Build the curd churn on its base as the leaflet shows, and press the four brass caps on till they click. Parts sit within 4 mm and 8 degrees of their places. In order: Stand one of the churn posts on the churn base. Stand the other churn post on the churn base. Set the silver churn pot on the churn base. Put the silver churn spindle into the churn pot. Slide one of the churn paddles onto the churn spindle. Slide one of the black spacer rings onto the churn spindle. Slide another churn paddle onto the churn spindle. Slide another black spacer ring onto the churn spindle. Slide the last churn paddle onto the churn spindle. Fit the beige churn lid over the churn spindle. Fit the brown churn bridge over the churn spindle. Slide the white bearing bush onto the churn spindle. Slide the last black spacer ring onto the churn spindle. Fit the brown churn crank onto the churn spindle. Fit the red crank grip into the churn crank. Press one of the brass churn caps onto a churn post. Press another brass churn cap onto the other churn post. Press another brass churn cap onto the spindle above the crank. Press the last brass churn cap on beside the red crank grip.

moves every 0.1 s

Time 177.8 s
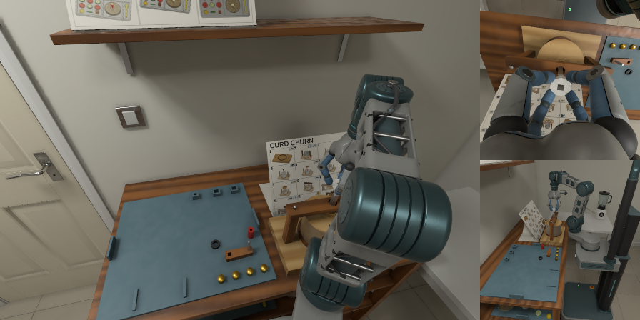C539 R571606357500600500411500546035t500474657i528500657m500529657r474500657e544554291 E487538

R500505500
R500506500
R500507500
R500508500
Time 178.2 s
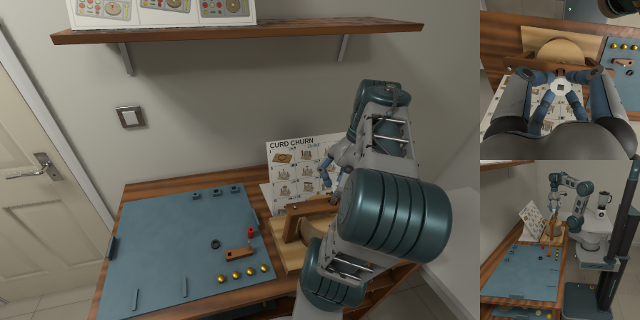C539 R571609357500600500411500546035t500474657i528500657m500529657r474500657e544554291 E487538

R500508500
R500508500e496500501
R500507500
R499506500
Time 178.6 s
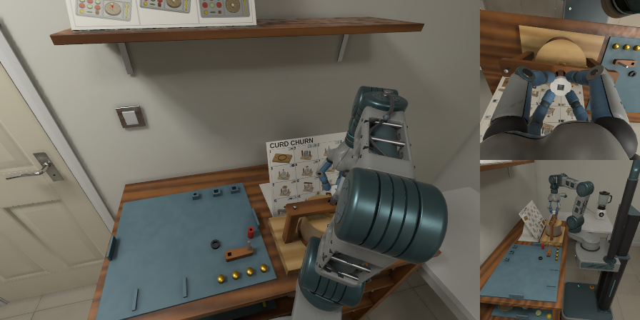C539 R571613357500600500411500546035t500474657i528500657m500529657r474500657e543554291 E487538

R500504500
R500503500
Ri492501497m501491497
hold
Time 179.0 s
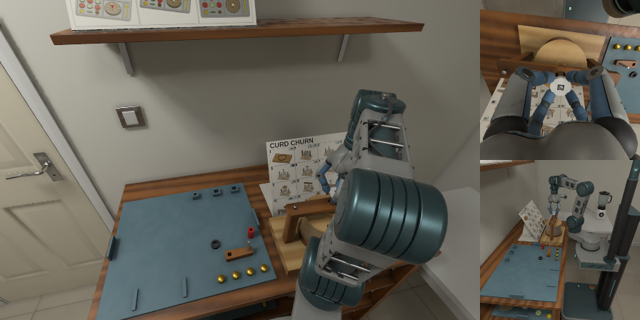C539 R571614357500600500411500546035t500474657i528500657m500528657r474500657e543554290 E487538

hold
R500507500i493501497m501493497r506501498
R500514500t500504499i494501498m501494498r505501499
R500516499t500503499i495501498m501494498r505501499
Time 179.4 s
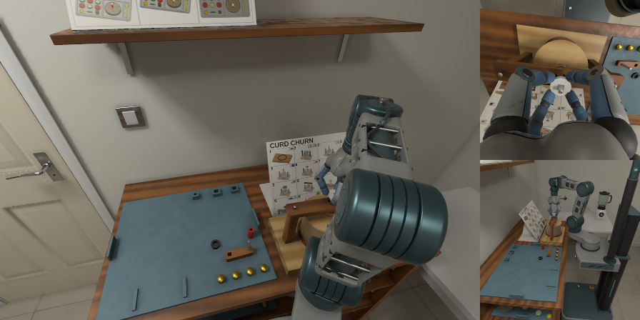C539 R571618357500600500411500546036t500474657i528500657m500529657r473500657e543554290 E487538

R500513499500499500500i495501498m501495498r505501498
R501510500i496501498r504501498
R500508500t500503499r504501498
R500505500i496501499r504501499
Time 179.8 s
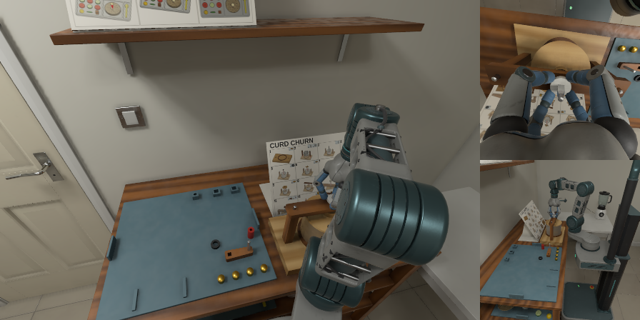C539 R571622357500600500411500545036t500474657i528500657m500529657r473500657e543554290 E487538

Ri496501499r504501499
Ri496501499r504501499
hold
Rt500502499i497501499m500497499r503501499
Rt500501500i499500500m500499500r501500500
Rt500499500i501500500m500501500r499500500
Rt500497500i503500500m500503500r497500500
Rt500495500i505500500m500505500r495500500
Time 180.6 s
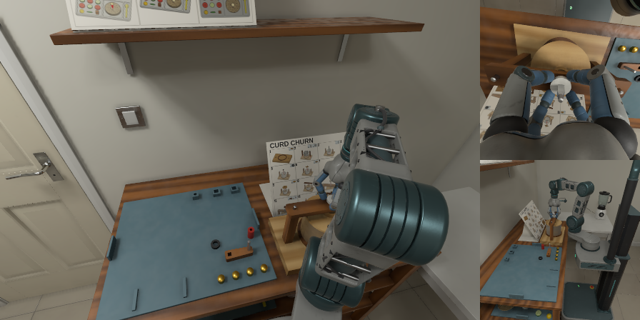C539 R571622357500600500411500545041t500471658i530500657m500531657r471500658e543554290 E487538

Rt500492500i507500500m500507500r493500500
Rt500494500i503500500m500503500
Rt500497500i501500500
hold
hold
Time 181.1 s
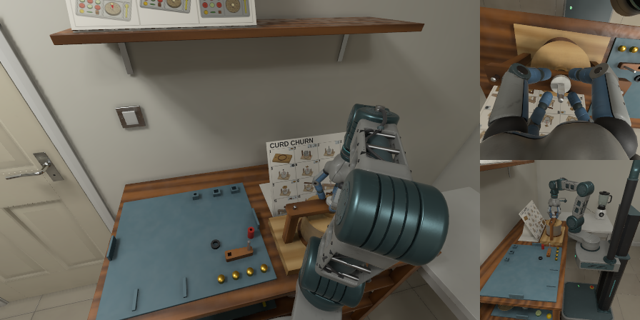C539 R571622357500600500411500545052t500465658i535500657m500535657r465500658e543554290 E487538

R500494500t500502500i498500500m500498500r504500499
R500487500t500507498i491500497m500490497r512500496
R500481500t500503499i496500499m500496499r505500498
R499477500t500508497i489500496m500489496r511500496
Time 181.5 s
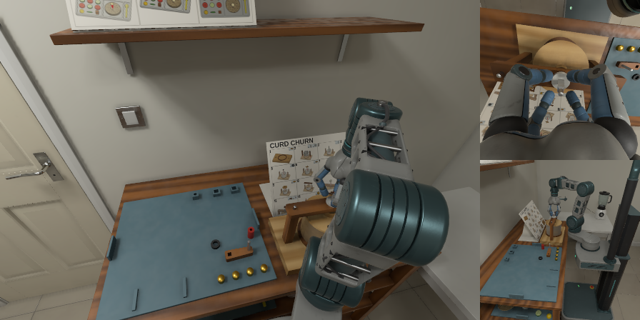C539 R571617357500600500411500545041t500470656i529500656m500529656r472500655e543554290 E487538

R495475499t500500501i500500501m500500501r500500501
R488476498t500504499i495500499m500495499r505500499
R475481496t500496502i506500503m500506503r493500503
R463486494499499500500t500496501
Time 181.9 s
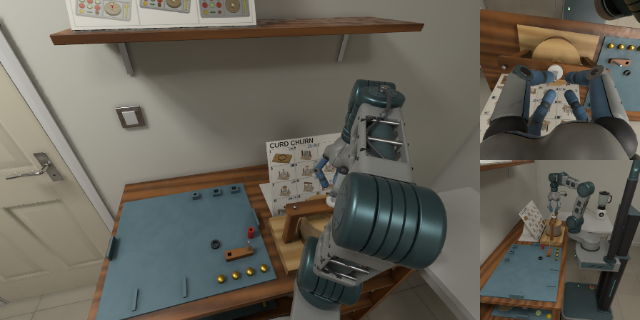C539 R565608356500600501411500545035t500472656i526500655m500526656r475500655e541554289 E487538

R452495493499497500500i506500502r493500502
R447504493500496500500
R446513494500495501500
R447518495500494501500
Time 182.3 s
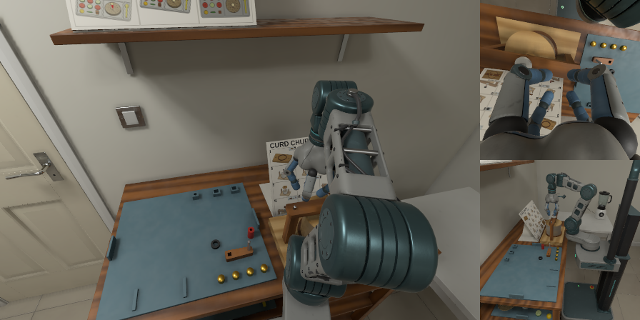C539 R544608353501600501409500541045t500468657i532500657m500531658r468500657e536557282 E487538

R449523496499494501500
R450525496499494500500
R451527496500493500500
R453529497501494500500
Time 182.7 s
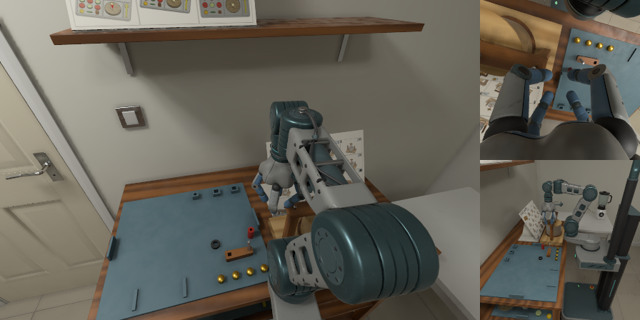C539 R523619351501600500405501532045t500468657i532500657m500532658r468500657e535558281 E487538

R455532498500494501500
R456534499500494501500
R457535499500495501500
R457535498500496501500
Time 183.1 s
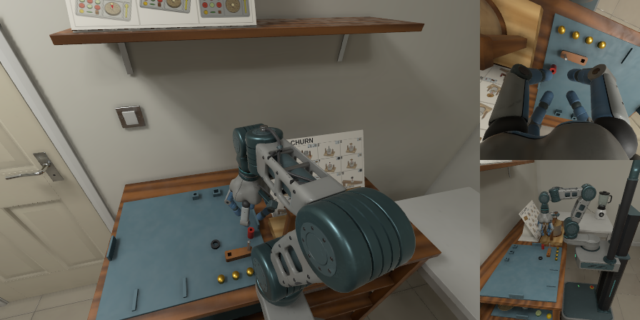C539 R504633351501600500403501523045t500468657i532500657m500532658r468500657e531556285 E487538

R457536499500497501500
R457536499501498501500
R459535499
R463533499
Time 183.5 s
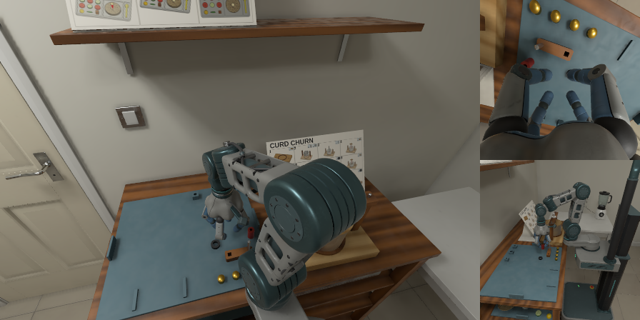C539 R486649350502600500402502520045t500468657i532500657m500532658r468500657e521553295 E487538

R473531500500500502500
R484529500
R493521500
R498512500
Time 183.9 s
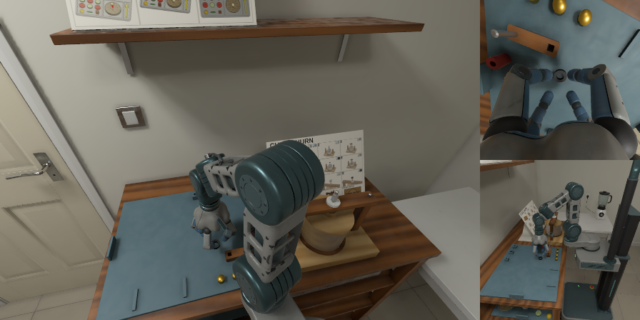C539 R478660350501600499402501519045t500468657i532500657m500532658r468500657e513552303 E487538

R500506500
R501503501
R501503501
hold
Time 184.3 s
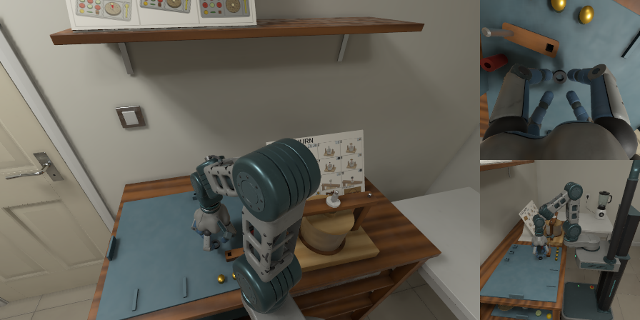C539 R478662350500600500402500520045t500468657i532500657m500532658r468500657e512552305 E487538

R500501500
hold
hold
R500506499
R501512499
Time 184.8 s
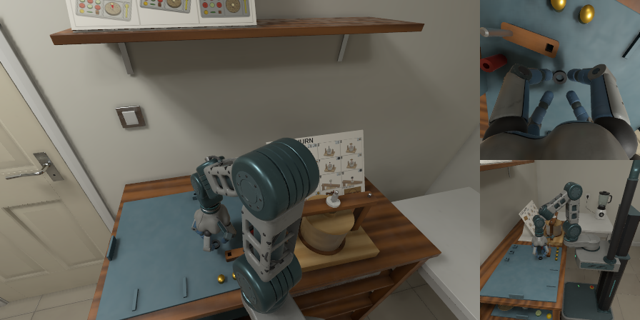C539 R478664350500600500402500520045t500468657i532500657m500532658r468500657e511552305 E487538

R501515500
R501514500
R500512499
R500509499
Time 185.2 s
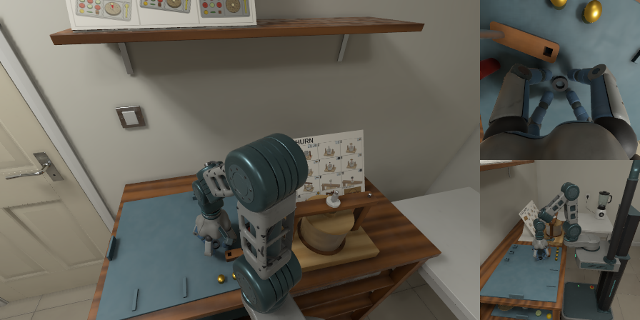C539 R478670350500600500402500520045t500468657i532500657m500532658r468500657e508553309 E487538

R500505500
hold
hold
Rt500504500i495500500m500495500r504500500
hold
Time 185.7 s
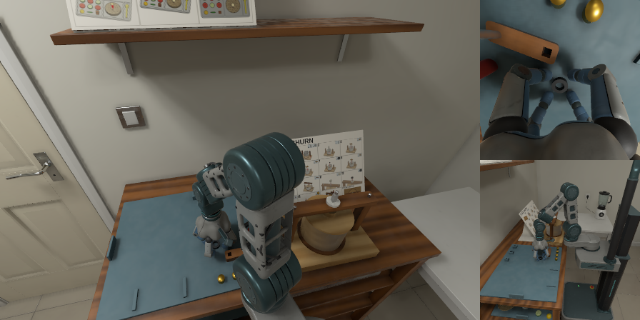C539 R478670350500600500402500520045t500468657i532500657m500531658r468500657e508553310 E487538

Rt500505500r504500500
Rt500505500i495500500m500494499r504500500
Rt500505500i495500500r504500500
Rt500505500i495500500m500494499r504500500
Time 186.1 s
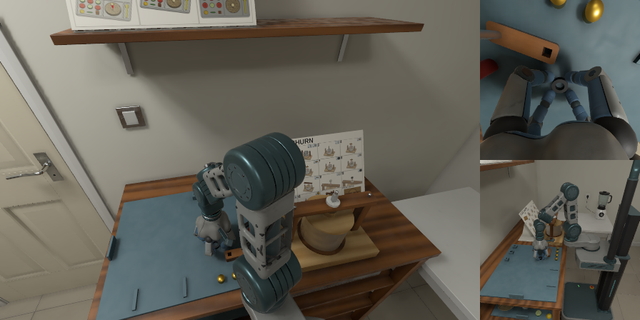C539 R478670350500600500402500520035t500473658i525500657m500527658r474500657e508553310 E487538

Rt500505500i495500500m500495500r504500500
Rt500505500i495500500m500496500r504500500
Rt500506500i499500500m500498500r499500500
Rt500507500m500501500
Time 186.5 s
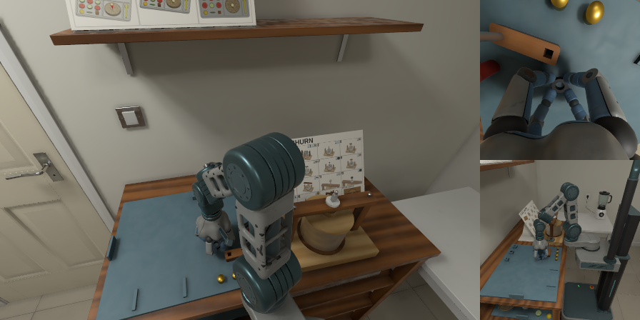C539 R479670350501600500402501520029t500476659i522500658m500524658r476500658e508553310 E487538

Rt500508499
Rt500508499r501500500
Rt500509498r501500500
Rt500510498
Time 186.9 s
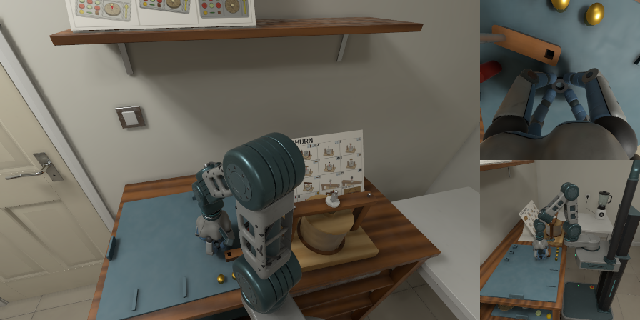C538 R479670350501600499402502520028t500478660i522500658m500525658r475500658e508553310 E487538

Rt500506497i497500499m500497499r502500499
Rt500508496i493500497m500491497r507500497
Rt500509495i491500496m500490496r509500496
Rr508500497
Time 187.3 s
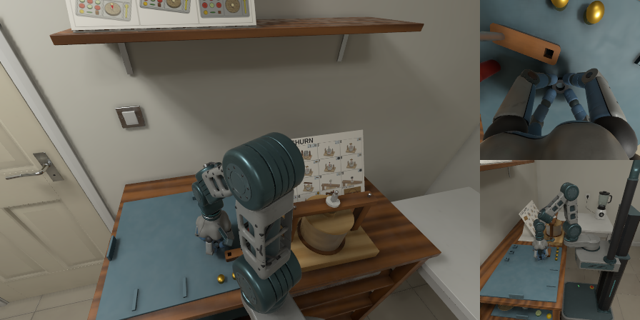C539 R479670350501600500402501520025t500480658i520500657m500524658r476500657e508553310 E487538

R498499500t500508497i493500497
R498491500r507500498
R502481501
R508473501
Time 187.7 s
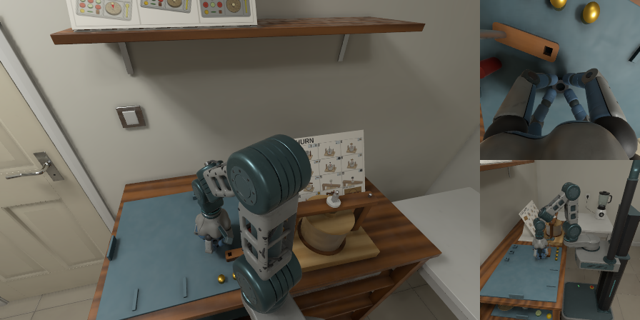C539 R479666350500600500402500520025t500481658i520500657m500524658r477500657e511553307 E487538

R517468502
R527464503500501500500e526502471
R535463503500503500500
R539463503500504499500
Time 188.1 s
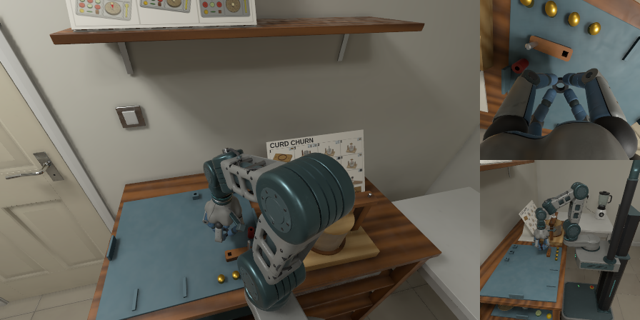C539 R489652351499600501402499522025t500481658i520500657m500524658r477500657e522553295 E487538

R540463504499505499500
R540463505499506499500
R540462505499507499500
R540462504499508500500
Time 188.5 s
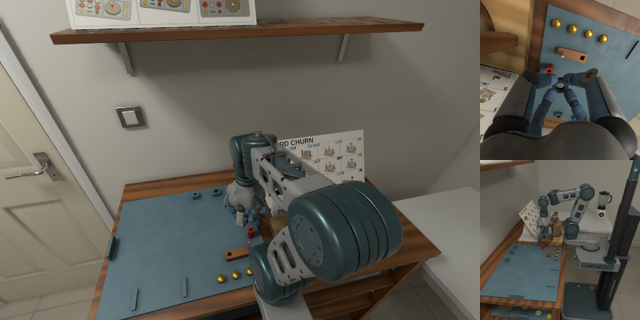C539 R506636352500600500404500530025t500481658i520500657m500524658r477500657e530556286 E487538

R541463504500509500500
R542464504500509499500
R543466504499509499500
R544468504499508499500
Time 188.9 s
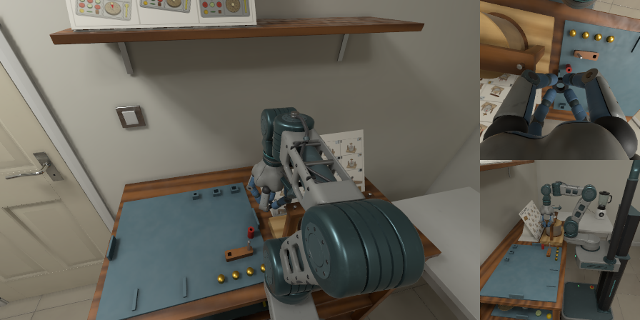C539 R523620354500600501409499542025t500481658i520500657m500524658r477500657e533557282 E487538

R547472505499508500500
R549475505499509500500
R550479506500508500500
R551481505500506500500
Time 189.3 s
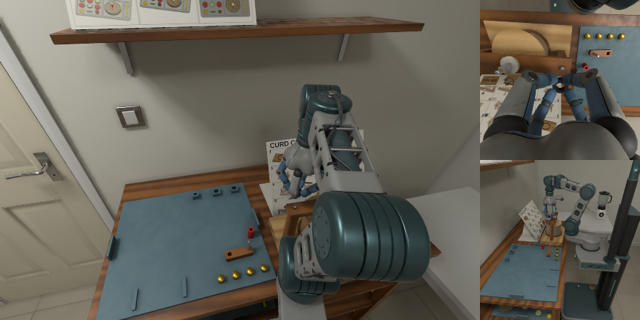C539 R543609356500600500415500552025t500481658i520500657m500524658r477500657e536556285 E487538

R550482504500504500500
R547483504
R540487504500501499500
R533492504
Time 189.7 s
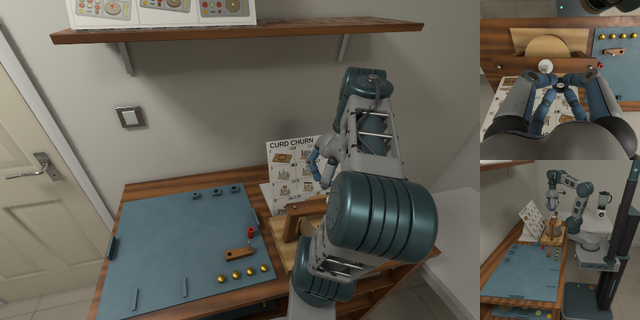C539 R562602358499600500417499555025t500481658i520500657m500524658r477500657e541554291 E487538

R524499506
R514507507
R507511507
R502509505t500506497m500491496r508500496
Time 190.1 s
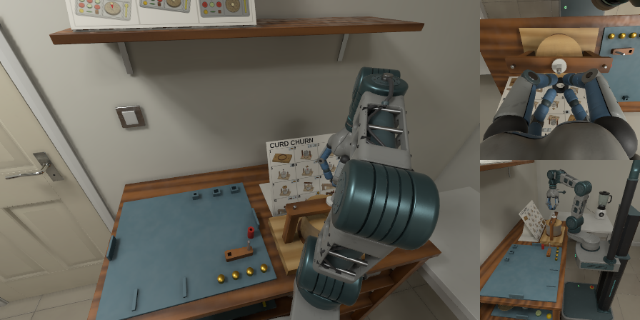C539 R570604360500600500417500556025t500481658i520500657m500524658r477500657e544553294 E487538

R500506503
R499504502
R499503501
R499503501
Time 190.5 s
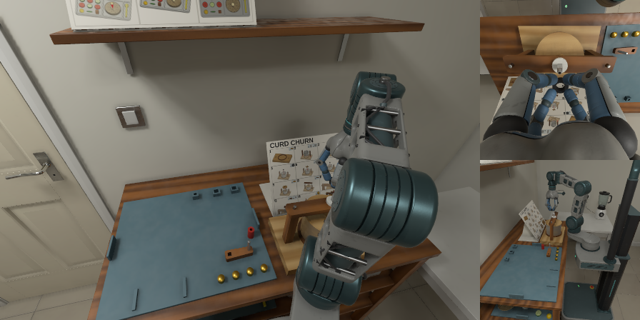C539 R570606361500600500417500556025t500481658i520500657m500524657r477500657e544553295 E487538

hold
hold
hold
R501500497
R502501494
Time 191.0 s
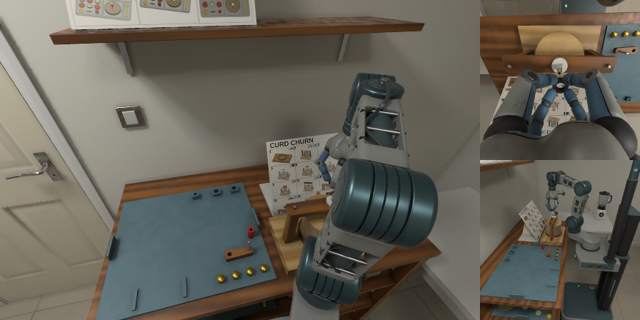C539 R570607361500600500417500556025t500481658i520500657m500524657r477500657e543553294 E487538

R503502492
R503502491
R502502492
R502503493
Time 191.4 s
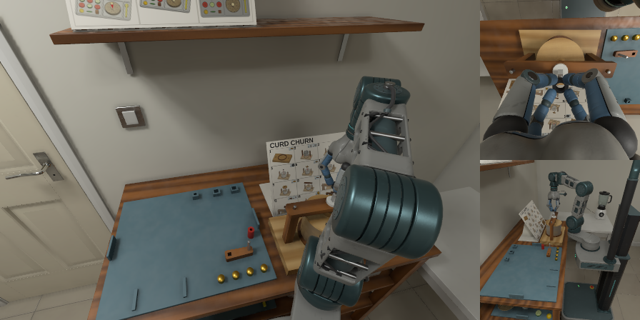C539 R571608358500600500417500556025t500481658i520500657m500524657r477500657e543554292 E487538

R502504496
R501505499
R500505500
R500505500
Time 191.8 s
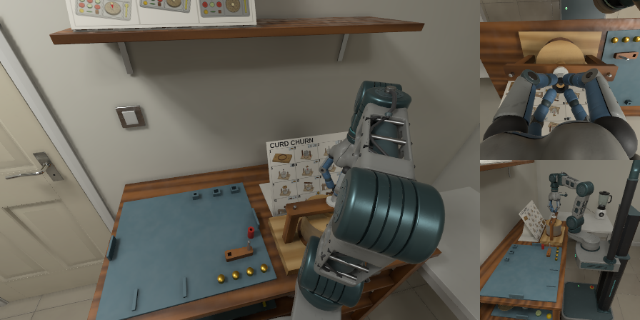C539 R571610357500600500417500556025t500481658i520500657m500524657r477500657e543554291 E487538

R500506500
R500507500
R499507500
R499507500
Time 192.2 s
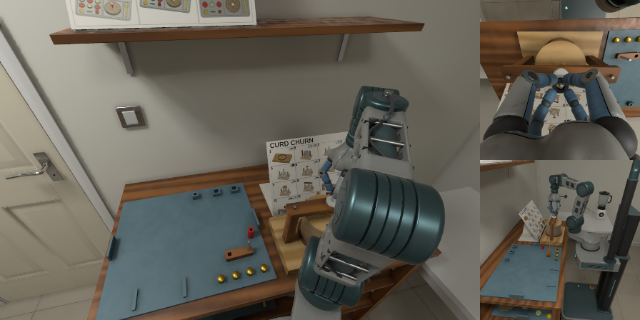C539 R571612357500600500417500556025t500481658i520500657m500524657r477500657e543554290 E487538

R500507500
R500507500
hold
hold
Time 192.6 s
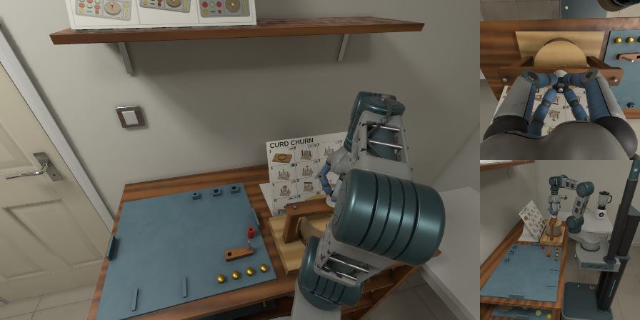C539 R571615356500600500417500556025t500481658i520500657m500524657r477500657e543554290 E487538

R500500500
Rt500506498m500490496
R500501500
R500506500
